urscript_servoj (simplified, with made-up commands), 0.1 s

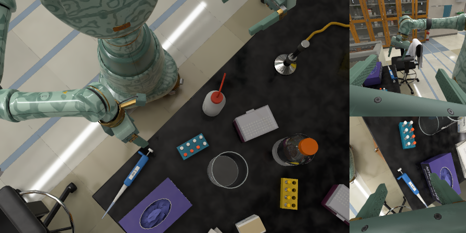R joints 84 32 -76 102 -136 94 -62, 509 -71 240, 32 26 -91, 91 18 37, 80. L joints 19 59 17 115 -71 91 -85, 362 271 431, 18 -97 -16, -95 -14 -27, 110. Torso joints 455. Camera 671 -20 1174, -17 7 -98, 36 93 0
right: servoj([1.4658, 0.5522, -1.3340, 1.7868, -2.3725, 1.6489, -1.0867])
right: rq_move(70)
left: servoj([0.3303, 1.0293, 0.3009, 2.0100, -1.2451, 1.5807, -1.4783])
left: rq_move(0)
set_torso([0.455])

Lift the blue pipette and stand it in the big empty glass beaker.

right: servoj([1.4829, 0.4529, -1.4667, 1.6250, -2.4121, 1.6556, -1.1998])
left: servoj([0.3300, 1.0289, 0.3013, 2.0092, -1.2447, 1.5814, -1.4793])
